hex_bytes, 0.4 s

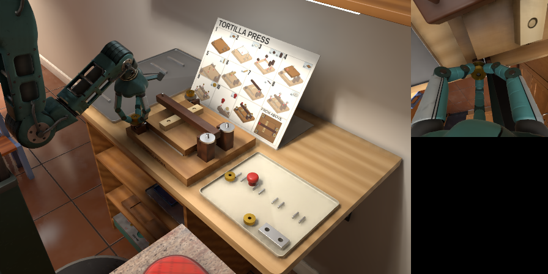R -222 642 941, 0 100 0, -12 0 -99, 22, tips 0 -19 151, 15 8 151, -19 11 152. Base. Camera 723, -1 61 79, 100 1 0

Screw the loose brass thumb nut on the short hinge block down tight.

800800800800800800D628006DE89797F8CD91065C8EC920800800800
